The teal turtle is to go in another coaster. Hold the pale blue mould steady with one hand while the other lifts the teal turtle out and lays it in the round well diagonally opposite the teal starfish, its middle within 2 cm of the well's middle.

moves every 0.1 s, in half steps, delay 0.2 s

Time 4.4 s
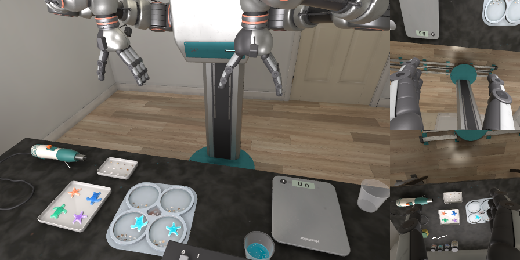C535 R442570430500600500596500473126t500425645i523574647m500574647r477574647e386519492 L537570400500600500404500527126t500576645i523426647m500426647r477426647e615532418

hold
B500500505
B500500518
B500500535
B500500550
B500500560
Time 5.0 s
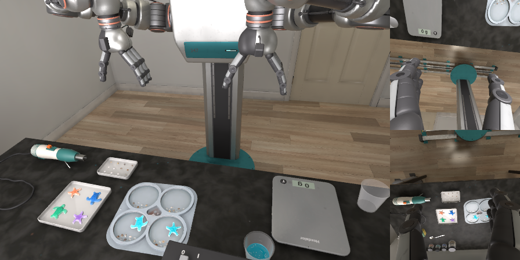C535 R450570425500600500598500480126t500425645i523574647m500574647r477574647e389520484 L546570401500600500402500520126t500576645i523426647m500426647r477426647e622532422

B500500565
B500500564
B500500558
B500500548
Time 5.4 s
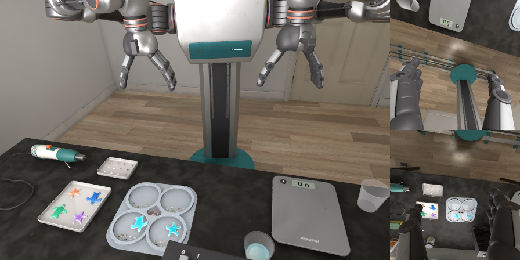C535 R474570411500600500600500499126t500425645i523574647m500574647r477574647e402519459 L573570407500600500400500501126t500576645i523426647m500426647r477426647e642532442

B500500534
B500500517
hold
hold
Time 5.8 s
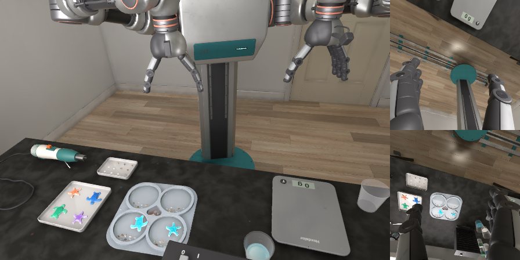C535 R486570407500600500600500507126t500425645i523574647m500574647r477574647e412519446 L585570412500600500400500492126t500576645i523426647m500426647r477426647e652532455

hold
hold
hold
Ri500501500r500501500
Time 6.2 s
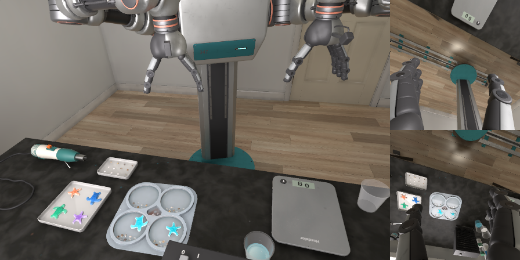C535 R485570407500600500600500507126t500425645i523574647m500574647r477574647e411519446 L584570412500600500400500493126t500576645i523426647m500426647r477426647e652532455

Ri500507497r500507497
Ri500516492r500516492
Ri500518490r500518490
Ri500520487r500520487
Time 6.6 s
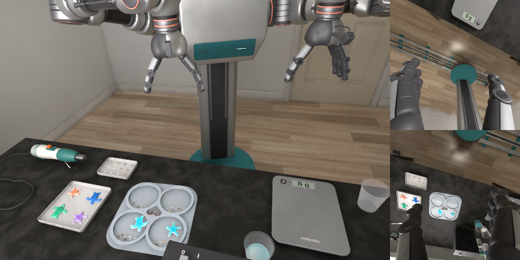C535 R485570407500600500600500507126t500425645i523584642m500574647r477584642e412519446 L584570412500600500400500493126t500576645i523426647m500426647r477426647e652532455

Ri500515490r500515490
Ri500510492r500510492
Ri500505496r500505496
Ri500502498r500502498
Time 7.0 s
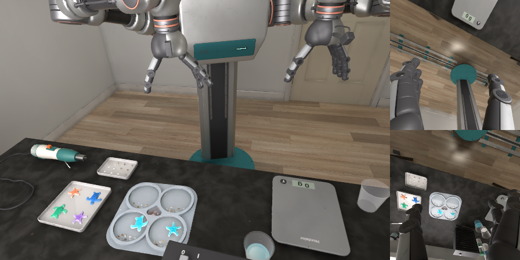C535 R485570407500600500600500507126t500424645i523601631m500574647r477601631e412519446 L584570412500600500400500493126t500576645i523426647m500426647r477426647e652532455

R498502494t500504500m500496500 L494502496
R491510479500502498500t500510500i500502498m500491500r500502498 L475508486496502498500
R481518459500504498500t500512500m500489500 L454516471494504496500
R472528440500506498500t500511500m500489500 L433522458492504495500
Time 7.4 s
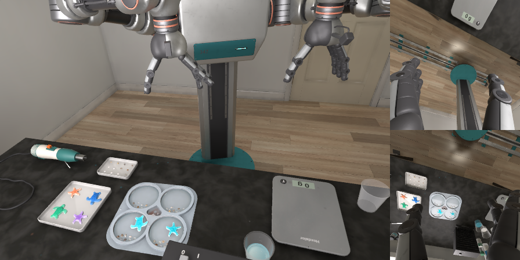C535 R484571405501600500600499507123t500428645i523601631m500569647r477601631e411520446 L582571410500600499400500493126t500576645i523426647m500426647r477426647e650532453

R468534430500506496500t500508499m500489499 L421526451490504495500
R467536428500508496500t500507499m500489499 L419528449488506497500
R468538430498508496500t500506500m500489500 L419530451486506497500
R470538432498506496500t500506500m500488498 L421534451486506495500
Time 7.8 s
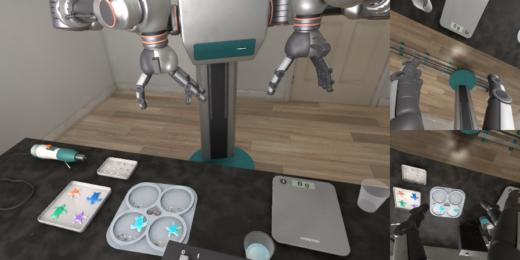C535 R477578389503600500600497501095t500441645i523600631m500553646r477600631e412525444 L564577399504600491400504497126t500576645i523426647m500426647r477426647e636532444

R470540432498506496500t500507500m500487494 L421534449488506495500
R470546432498508496500t500508500m500487490 L419536449488506495500
R472548434498508496500t500509500m500487486 L421540451486506495500
R474550435498506498500t500509498m500489490 L423542453486506497500
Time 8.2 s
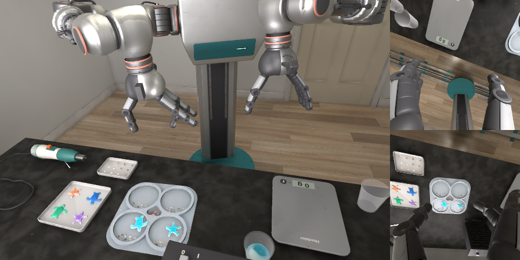C535 R471586376506600500600494496075t500447645i523600631m500539641r477600631e415531440 L549584389508598484400508501126t500576645i523426647m500426647r477426647e617534437

R474552439498506498500t500509495m500497494 L425544455488504497500
R474556441498508496500t500510491m500498498 L425548455488504497500
R474560443498508496500t500510488m500498499 L427552454486506495500
R479564447498506496500t500512488 L429558456486506495500
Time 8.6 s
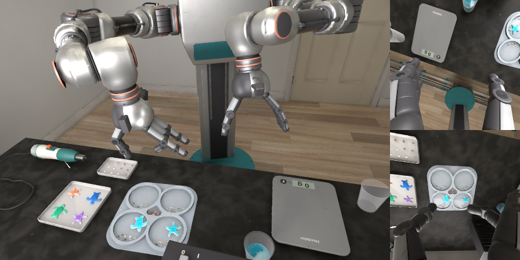C535 R465598363509600500599491491055t500458641i523600631m500530631r477600631e421538436 L532593379510596475401512504126t500576645i523426647m500426647r477426647e598537434

R481568453498506496500t500509493m500499500 L433562458486506495500
R484574461498508496500t500503502i500501499m500492498r500501499 L442570462486506495500
R486578467498508498500t500495503i500502498m500499500r500502498 L448576467488506497500
R490580475498508498500t500499498 L456586475488506497500
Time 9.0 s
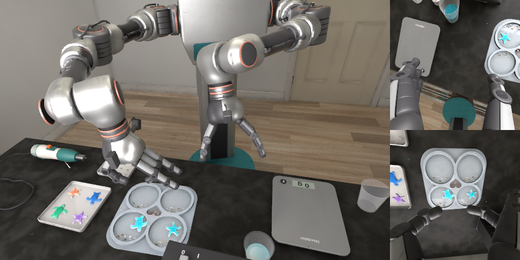C535 R460615352512599499598488485039t500469632i523600632m500525630r477600632e428548432 L516609368514593465402517507126t500576645i523426647m500426647r477426647e579545435

R495576482498506496500t500502496i500503497r500503497 L469586482488506497500
R497558490498504498500 L483568489490504497500
R500536496498504498500t500503498 L494542496492502498500
R500516500498502500500i500504496r500504496 L500520500
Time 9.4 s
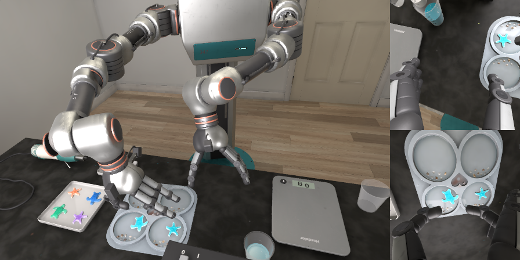C535 R459629348514599498597486481040t500469629i523599632m500527630r477599632e435558430 L511625365515590458403520509126t500576645i523426647m500426647r477426647e567555438

Rt500502500 L502506500
hold
hold
R500514500 L502514500
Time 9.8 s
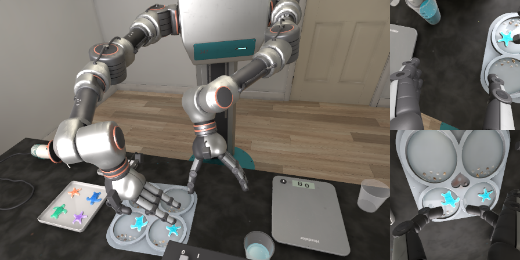C535 R459631348514599497597486481039t500471629i523599632m500527630r477599632e435559430 L511626365515589457403520509126t500576645i523426647m500426647r477426647e567556439

R500528500 L504526498
R502534498 L502528498
R502532498 L502522500
R502528500 L502516500
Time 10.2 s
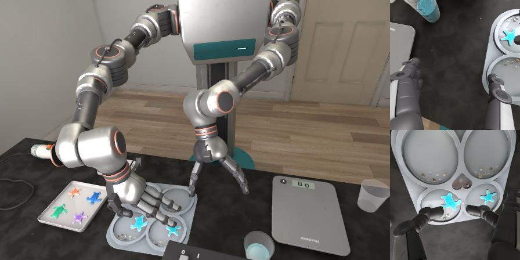C535 R459635348514599497597486481038t500471629i523599632m500527630r477599632e437562430 L511631364515589457402520509126t500576645i523426647m500426647r477426647e566558439

R500522500 L500510500
R500516500 L500506500
R500512500
L500502500
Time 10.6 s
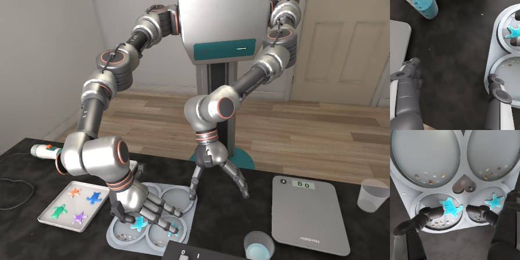C535 R459640348514599497597486481038t500471629i523599632m500527630r477599632e439565430 L511633364514589457402520509126t500576645i523426647m500426647r477426647e566560439

hold
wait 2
Rm500501501
hold
Rt500504500i500503497m500496501r500503497
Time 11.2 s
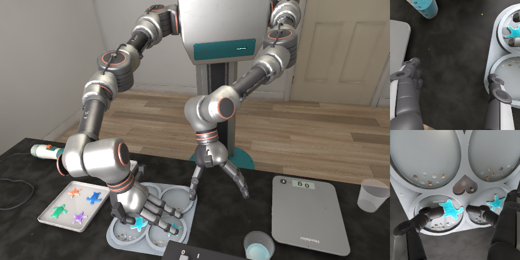C535 R460641348514599497597486481038t500471629i523599632m500527630r477599632e439565430 L511633365514589457402520509126t500576645i523426647m500426647r477426647e566560439

Rt500505500
Rt500505500m500495500
Rm500495500
Rt500503500m500495500
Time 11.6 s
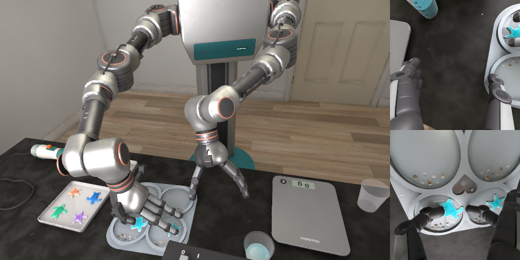C535 R460641348514599497597486481034t500474629i523599633m500525631r477599633e439565430 L511633365514589457402520509126t500576645i523426647m500426647r477426647e566560439

Rt500498499m500498499
Rt500500498i500502498m500495498r500502498
Rt500501498i500498501r500498501
R500500500t500503499i500496503m500494498r500496503
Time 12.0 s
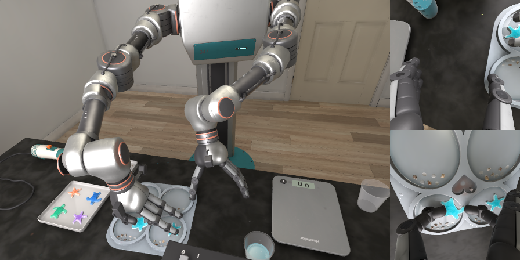C535 R460641348514599497597486481031t500475629i523599633m500524631r477599633e439565430 L511633365514589457402520509126t500576645i523426647m500426647r477426647e566560439

R500494500i500496503r500496503
R500486498
R500482498i500500499r500500499
R500480500i500501499r500501499
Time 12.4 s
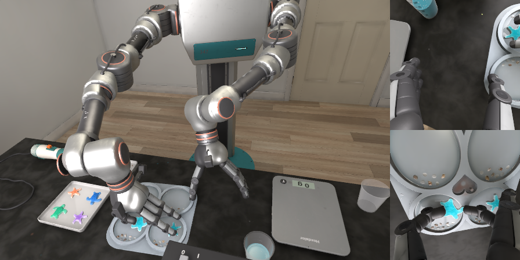C535 R460639348514599497597486481030t500474629i523591639m500522630r477591639e438564430 L511633365514589457402520509126t500576645i523426647m500426647r477426647e566560439

R500478502
R498480500
hold
Lt500499500
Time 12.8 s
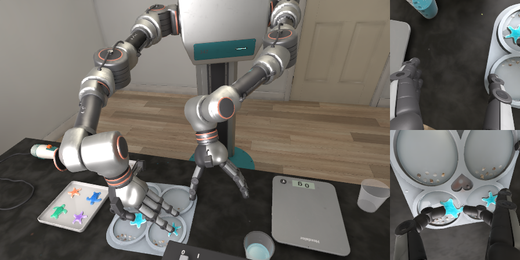C535 R459635348514599497597486481030t500474629i523588641m500522630r477588641e436561430 L511633365514589457402520509126t500576645i523426647m500426647r477426647e566560439

R502500500
hold
Lt500499501
hold
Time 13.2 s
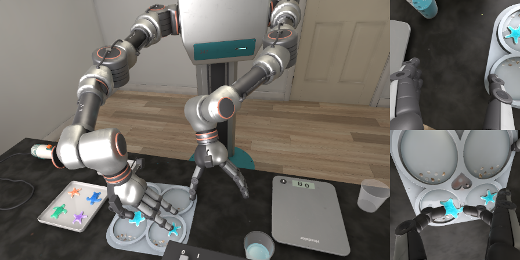C535 R460635348514599497597486481030t500474629i523587641m500522630r477587641e436561430 L511633365514589457402520509126t500576645i523426647m500426647r477426647e566560439

R500500508
R501496524
R500494538
R501496548e437478524
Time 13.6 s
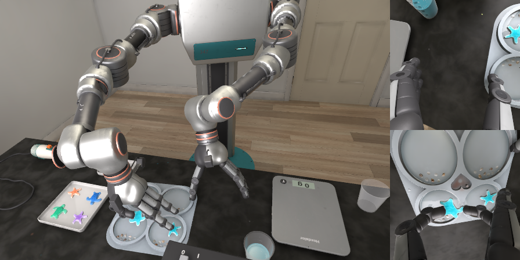C535 R460634350514599497597486481030t500474629i523587641m500522630r477587641e432560431 L511633364514589457402520509126t500576645i523426647m500426647r477426647e566560439

R501498552
R501502554
R501508552
R503514550
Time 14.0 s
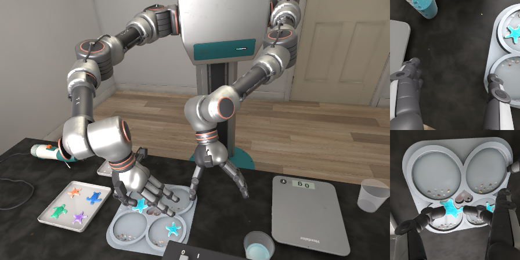C535 R460634360513599497597486481030t500474629i523587641m500522630r477587641e419556437 L511633365514589457402520509126t500575645i523426647m500426647r477426647e566560439

R502518540
R502522528
R499524514
R500520504
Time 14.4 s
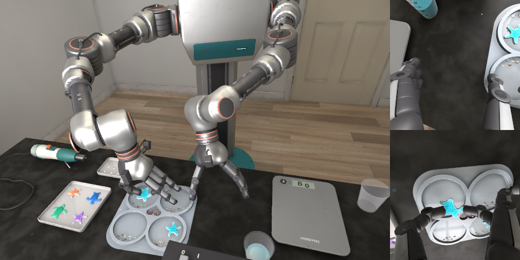C535 R460637370514599497597486481030t500474629i523587641m500522630r477587641e412556441 L511633365514589457402520509126t500575645i523426647m500426647r477426647e566560439

R500514500 Lt500500499
R500508500
R500504500
hold
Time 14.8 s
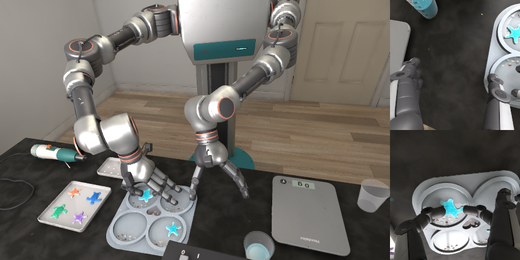C535 R460641371514599497597486481030t500474629i523587641m500522630r477587641e412558441 L511633365514589457402520509126t500575645i523426647m500426647r477426647e566560439

hold
hold
Rt500502499i500502498m500497499r500502498 Lt500499501
Rt500501500i500501500m500499500r500501500
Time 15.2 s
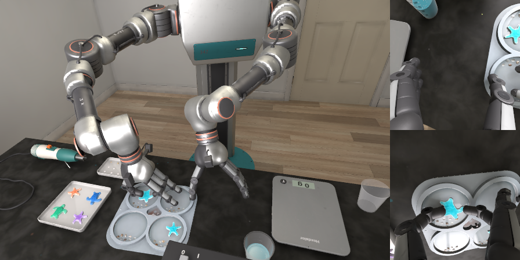C535 R460641371514599497597486481030t500474629i523587641m500522630r477587641e413558441 L511633365514589457402520509126t500576644i523426647m500426647r477426647e566560439

Rt500499500m500501500
Rt500498500m500502500
Rt500497500m500503500
Rt500496500i500499501m500503500r500499501
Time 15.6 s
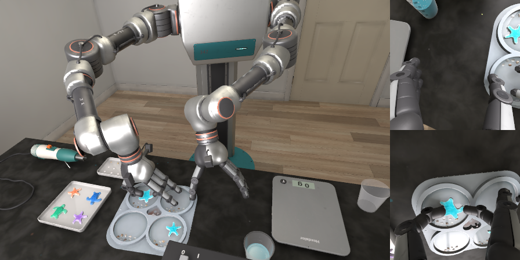C535 R460641371514599497597486481030t500474629i523587641m500522630r477587641e413558441 L511633365514589457402520509126t500576645i523426647m500426647r477426647e566560439

Rt500496500i500507495m500505500r500507495
Ri500510493r500510493
Ri500508494r500508494
Ri500508494r500508494
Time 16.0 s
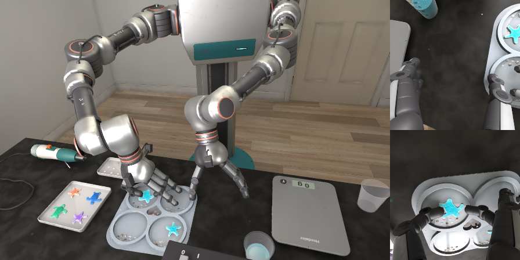C535 R460641371514599497597486481038t500471629i523590639m500526630r477590639e413558441 L511633365514589457402520509126t500576645i523426647m500426647r477426647e566560439

Ri500507494r500507494
Lt500500501
hold
hold
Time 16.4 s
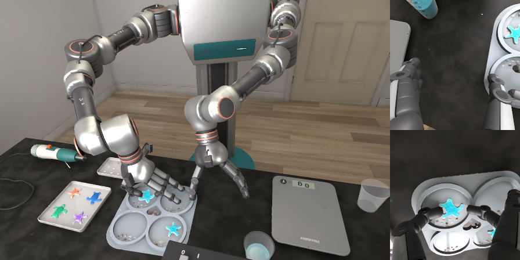C535 R460641371514599497597486481041t500470629i523600632m500528630r477600632e413558441 L511633365514589457402520509126t500576645i523426647m500426647r477426647e566560439

R500496500i500501499r500501499 Lt500499500
R500490500
R500480500 L500498500
R500464500 L500486500
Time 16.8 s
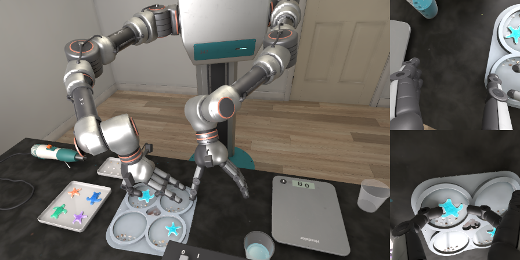C535 R460640371514599497597486481041t500469629i523602629m500528630r477602629e412557441 L511633365514589457402520509126t500576646i523426647m500426647r477426647e566560439

R496444502 L502468500
R492424506 L506444502
R487412513 L514424503
R479412521 L528412506
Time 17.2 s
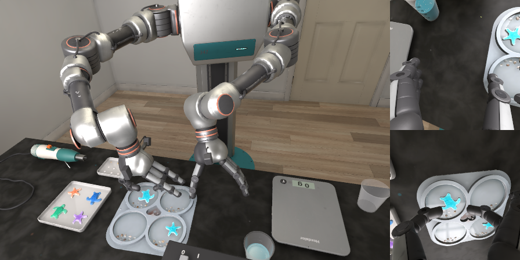C535 R459628372514599497597486481041t500469629i523603629m500528630r477603629e409552443 L512626365514589457402520509126t500575645i523426647m500426647r477426647e569556438

R472422526 L541416508
R470438528 L545432507
R473456524 L538452506
R485478511 L522476503
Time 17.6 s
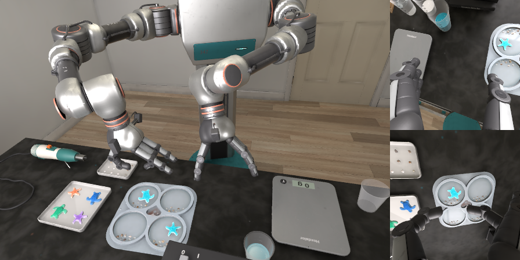C535 R454611377514599497597486481041t500469629i523603629m500528630r477603629e402544449 L520609366514589456402520509126t500575645i523426647m500426647r477426647e581544435

R496496502
hold
hold
hold
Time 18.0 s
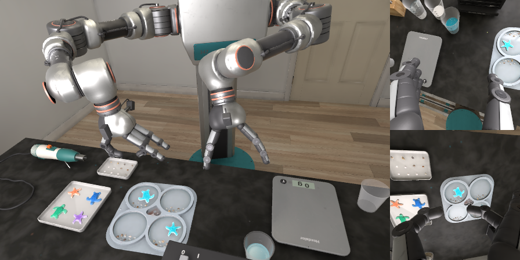C535 R452608378514599497597486481041t500469629i523603629m500528630r477603629e400543450 L522606366514589457402520509126t500575645i523426647m500426647r477426647e584542435

hold
hold
hold
hold
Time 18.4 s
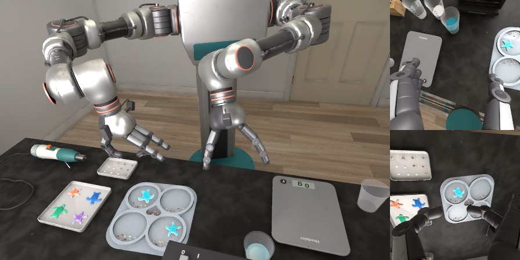C535 R452608379514599497597486481041t500469629i523603629m500528630r477603629e400543450 L522606367514589457402520509126t500575645i523426647m500426647r477426647e584542435

hold
hold
hold
hold
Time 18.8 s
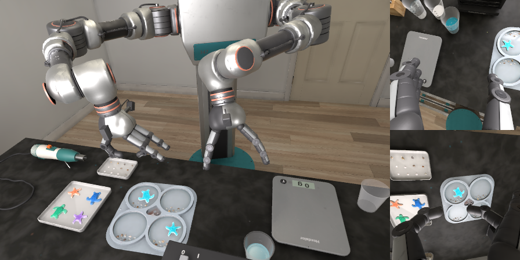C535 R452608379514599497597486481041t500469629i523603629m500528630r477603629e400543450 L522606367515589457402520509126t500575645i523426647m500426647r477426647e584542435

hold
hold
hold
hold
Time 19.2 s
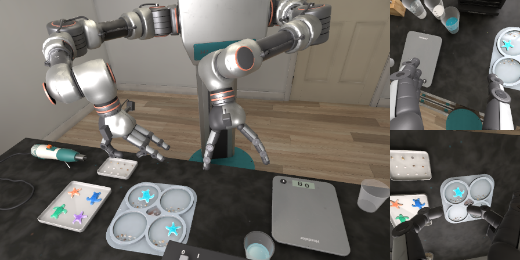C535 R452608379514599497597486481041t500469629i523603629m500528630r477603629e400543450 L522606367515589457402520509126t500575645i523426647m500426647r477426647e584542435

done
